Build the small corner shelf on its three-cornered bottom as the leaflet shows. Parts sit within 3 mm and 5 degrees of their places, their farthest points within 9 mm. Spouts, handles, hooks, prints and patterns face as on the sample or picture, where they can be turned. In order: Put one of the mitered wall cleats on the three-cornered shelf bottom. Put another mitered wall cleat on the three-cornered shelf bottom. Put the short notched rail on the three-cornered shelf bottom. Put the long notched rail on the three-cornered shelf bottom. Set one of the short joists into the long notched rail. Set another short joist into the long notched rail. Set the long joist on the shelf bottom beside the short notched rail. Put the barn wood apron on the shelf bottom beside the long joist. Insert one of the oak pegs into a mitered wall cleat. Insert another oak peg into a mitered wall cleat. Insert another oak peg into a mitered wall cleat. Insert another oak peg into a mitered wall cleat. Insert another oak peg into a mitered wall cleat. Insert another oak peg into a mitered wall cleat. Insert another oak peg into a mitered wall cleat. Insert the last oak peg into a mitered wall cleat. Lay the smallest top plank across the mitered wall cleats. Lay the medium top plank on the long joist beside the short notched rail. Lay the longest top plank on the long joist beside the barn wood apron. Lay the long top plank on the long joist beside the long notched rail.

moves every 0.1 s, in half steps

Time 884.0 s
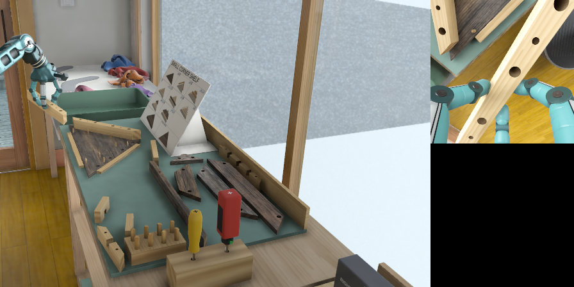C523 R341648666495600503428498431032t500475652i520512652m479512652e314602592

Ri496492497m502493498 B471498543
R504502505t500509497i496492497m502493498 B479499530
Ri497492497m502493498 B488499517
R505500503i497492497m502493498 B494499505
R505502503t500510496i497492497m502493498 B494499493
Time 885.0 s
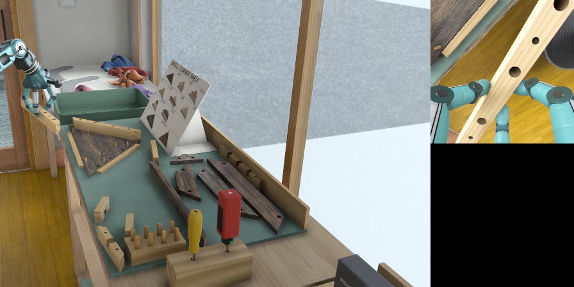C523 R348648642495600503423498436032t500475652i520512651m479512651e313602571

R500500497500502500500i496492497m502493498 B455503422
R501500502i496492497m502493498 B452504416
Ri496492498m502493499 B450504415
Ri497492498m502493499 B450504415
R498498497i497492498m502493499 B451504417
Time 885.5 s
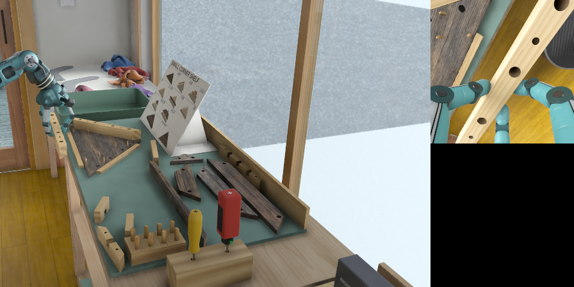C523 R376648597496600504408497461032t500475652i520512652m479512652e321602540

Ri496492498m502493498 B453504420
Ri496492498m502493498 B456504427
Ri496492497m502493497 B461503436
R498500504i496492497m502493498 B468503447
Ri496492497m502493498 B474502459
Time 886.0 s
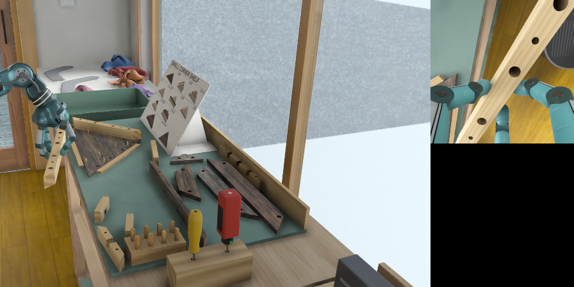C523 R387648559497600505402498482032t500475652i520511652m479512651e321602512

Ri497492497m502493498 B481502471
R499502506i497492497m502493498 B489501485
Ri497492497m502493498 B499501494
R501502507i496492497m502493498 B508501496
Ri496492498m502493499 B518501492
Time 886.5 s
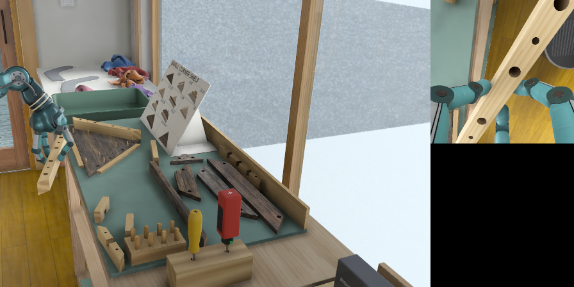C523 R388648550497600505401498488032t500475652i520512651m479512651e321602506

Ri497492498m502493498 B529501484
Ri497492498m502493498 B539500477
R506502501i496492497m502493498 B547500471
Ri496492497m502493498 B554499469
Ri496492497m502493498 B561499466
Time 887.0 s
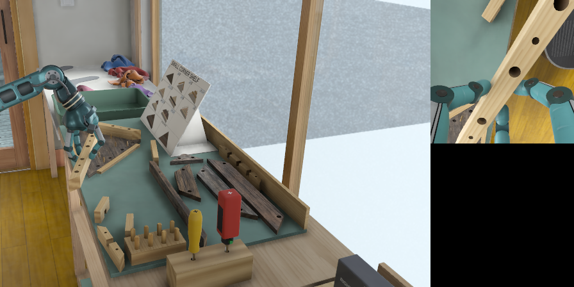C523 R409648556498600505400498494032t500475652i520512651m479512651e338602516

Ri497492497m502493498 B567498463
R503500500i497492497m502493498 B570498461
Ri497493498m502493498 B572497460
Ri497493498m502493498 B573497460
R500500497i497493498m502493498 B572497462
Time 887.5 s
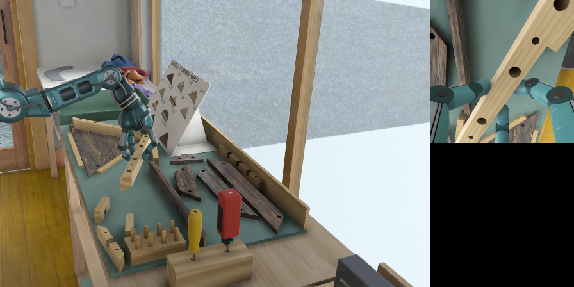C523 R451648560498600505400498508032t500475652i520512651m479512651e372602530

Ri496492498m502493498 B570497464
Ri496492498m502493498 B566497466
Ri496492498m502493498 B560497469
Ri496492497m502493498 B553498474
Ri496492497m502493498 B545498479
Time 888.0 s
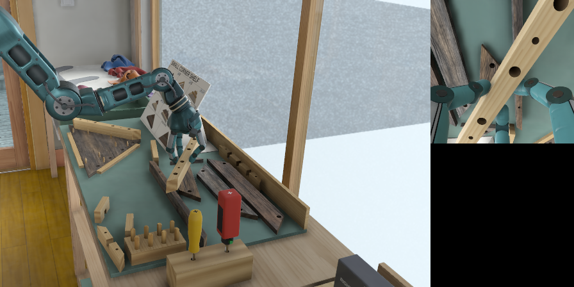C523 R485649560498600505402497519032t500475652i520512652m479512651e404602539

Ri496492497m502493498 B537499484
R496496501i497493497m502493498 B527499488
Ri497493497m502493498 B517499493
Ri497493497m502493498
Ri496492498m502493498
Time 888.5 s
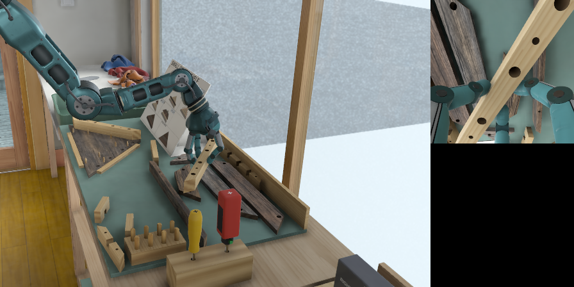C523 R496649559499600505403497523032t500475652i520512651m479512651e416602541

Ri496492498m502493498
Ri496493498m502493498
Ri496492497m502493498
Ri496492497m502493498
Ri496492497m502493498
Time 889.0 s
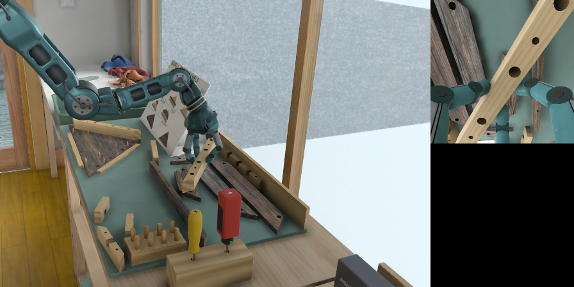C523 R495648559499600506403498523031t500475652i520511651m479512651e416602541

Ri497493498m502493498
Ri497493498m502493498
Ri497493498m502493498
Ri496492497m502493498 B500500500
R497500505500506500500i496492497m502493498
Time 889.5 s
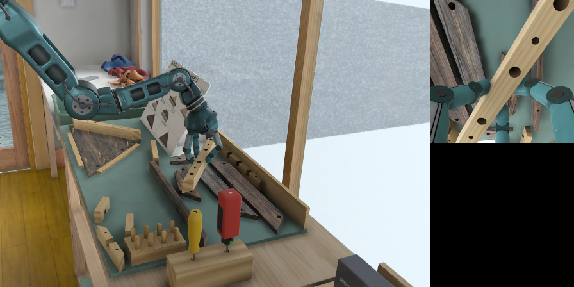C523 R495648559499600506403498523032t500475652i520512651m479512651e416602541

R487502513500516503500i496492497m502493498
R473504524500530503500i497493498m502493498
R462502535498544504500i497493498m502493498
R452502546499556506500i497493498m502493498
R450502553499562506500i496492497m502493498
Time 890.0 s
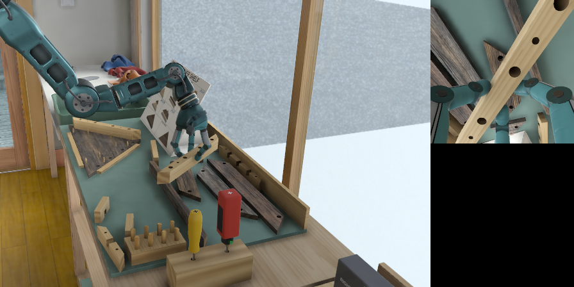C523 R486649567498600506417495555032t500475652i520512651m479512651e414602546

R448504557501566504500i496492497m502493498
R449504558501568504500i496492497m502493498
R455502559504568502500i497493498m502493498
R460502562504568499500i497493498m502493498
R469504570509568495500i497493498m502493498
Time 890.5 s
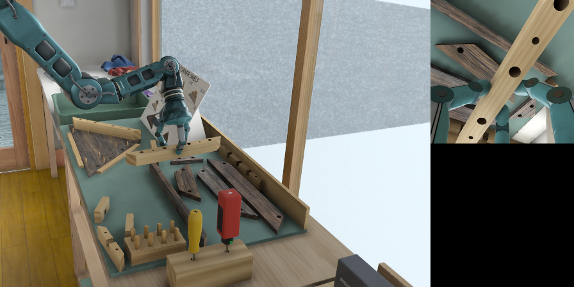C523 R474650583501600509463492592032t500475652i520512651m479512651e413599556

R479506580515566490500i496492497m502493498
R487508587521564488500i496492497m502493498
R494508592527560486500i496492497m502493498
R494506589530560489500i497493498m502493498
R489506583532560495500i497493498m502493498
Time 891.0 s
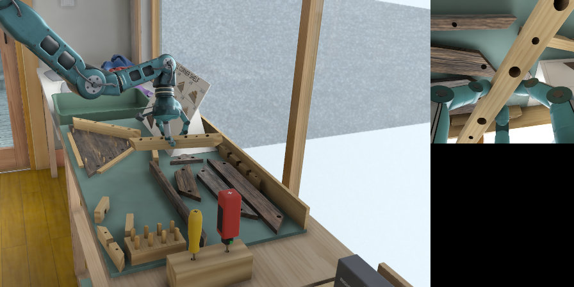C523 R472652606520595524515473595032t500475652i520512651m480512651e413595564

R482506573531562501500i497493498m502493498
R475504565529562505500i496492497m502493498
R468502556526562510500i496492497m502493498
R461504551522562515500i496492497m502493498
R455504543518564519500i497493498m502493498
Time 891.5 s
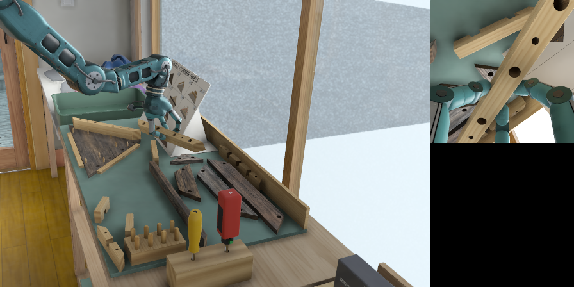C523 R464653622529590531563457565031t500475652i520511651m480512651e412594568

R449502538515564522500i497493498m502493498
R441502529510562525500i497493498m502493498
R435502524507562528500i496492497m502493498
R427502517501562530500i496492497m502493498
R419502511498560532500i496492497m502493498
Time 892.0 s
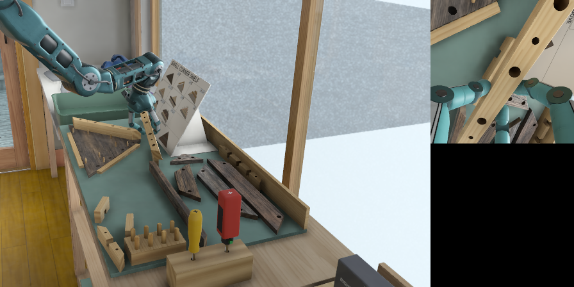C523 R447654628523595521595474517031t500475652i520511651m480512651e408595570

R411500507492558535500i497493498m502493498
R406498503487558536500i497493498m502493498
R407500502485556530500i497493498m502493498
R412508498483552524500i497493497m502493498
R430518499485540517500i496492497m502493498
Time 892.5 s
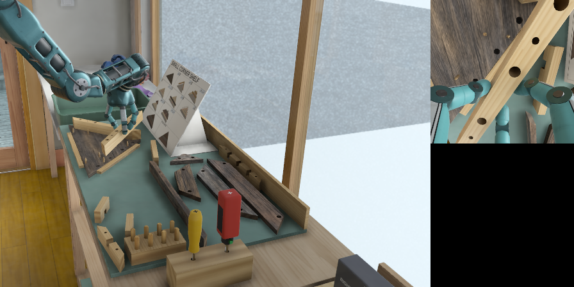C523 R424655629503600503596498471032t500475652i520512651m480512651e401599568

R458530498492526512500i496492497m502493498
R483530498497512505500i497493498m502493498
Ri497493498m502493498
R500502500500500500500i497493498m502493498
Ri497493498m502493498
Ri496493498m502493498
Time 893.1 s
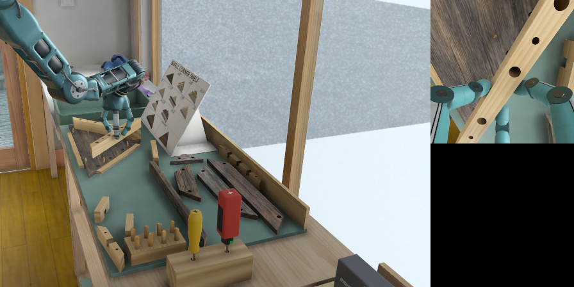C523 R420660628500600500593500464032t500475652i520512651m480512651e398601568

R499504498501500502500i496493498m502493498
R500512497501500504500i496492498m502493498
R500522497i496492497m502493498
R500528500i496492497m502493498
R498534501i496492497m502493498
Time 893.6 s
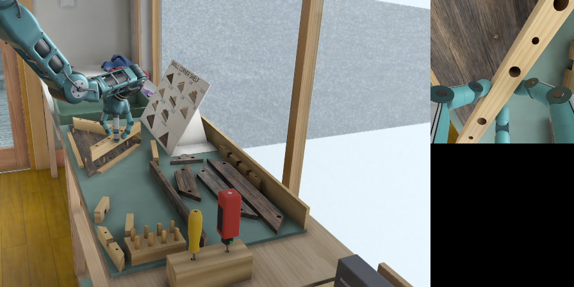C523 R420663628498600500593502464031t500475652i520511651m480512651e399600568

R498536501i497493497m502493498
R500536500i497493498m502493499
R500534500i497493498m502493498
R500526500i496492498m502493498
R500512500t500508497i491495496m508496496
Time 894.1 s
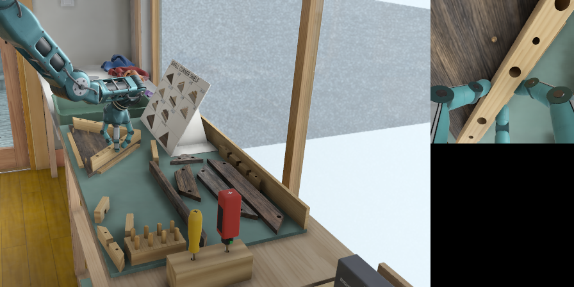C523 R419673628498600500593502464031t500475652i520512651m480512651e400599569

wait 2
Rt500506498i494497498m505497498
Rt500502500i498499500m501499500
Rt500499500i501500500m499500500
Rt500499500i501501500m499501500
Rt500498500i502501500m498501500
Rt500498500i502501500m497501500
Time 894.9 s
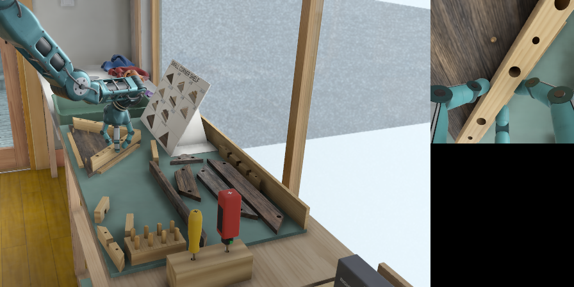C523 R420673628498600501593502464034t500472652i521512651m479512651e400599570

Rt500498500i503501500
Rm497501500
R499496498i502501500m499501500
R500480500
R502462493501504502500t500501500i499500500
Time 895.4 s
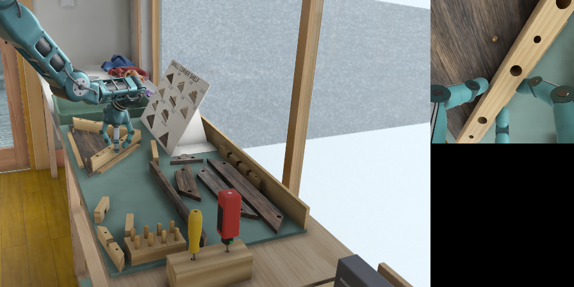C523 R419672628498600500593502464040t500470652i524514651m476514651e400599569

R513454464501518504500i501500500
R524462427498532507500t500499500i502501501m499501501
R527482392497546510500m498501501
R526498372497556510500i502501501m498501501
R523504362497560510500i502501500m498501501
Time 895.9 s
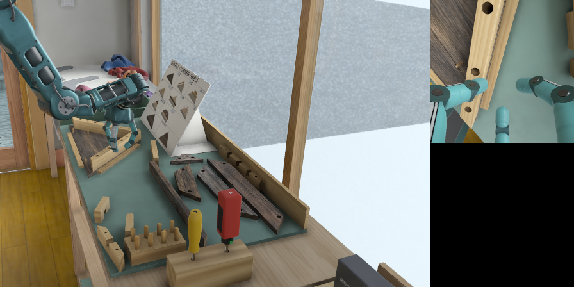C523 R424664609492600502578507437043t500470652i525515652m475515652e395609551

R523504362497560510500
R524504363496560508500
R526502365495562507500t500503500i497499500m502499500
R524500366495562507500t500502499i497498499m503498499
R522502363493562508500t500505499i493496498m507496498
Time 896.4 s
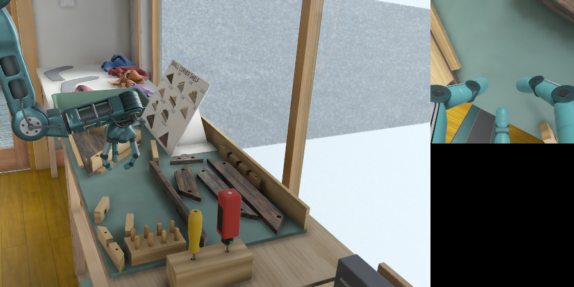C523 R430665574487599506533510406041t500471652i525514652m475514652e382615532

R520502361493564508500t500499500i501500500m500500501
R518502361494564505500t500502500i498499500m503498500
R516500362494564505500t500499501i502501501m498501501
R516500362494564505500t500502500i498499500m503498499
R518498361495564507500t500499501i502501501m499501500
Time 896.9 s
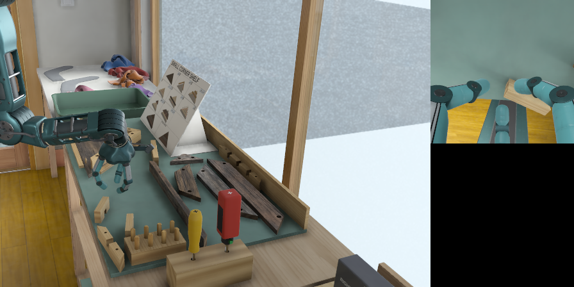C523 R434665539485598511477507403037t500473652i523513652m478513652e374616527

R516498362495564507500i501500501
R513502362495564507500m498501501
R513506365494564505500
R507508374495562507500
R506508388497554505500
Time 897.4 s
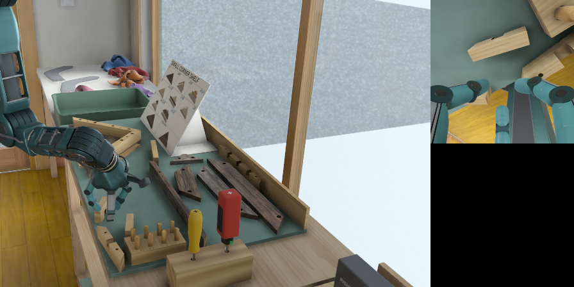C523 R437665505488598517428503431039t500472653i524514653m476514653e378615522

R504506415497540505500
R505502442495526504500
R503500472497512502500
hold
hold
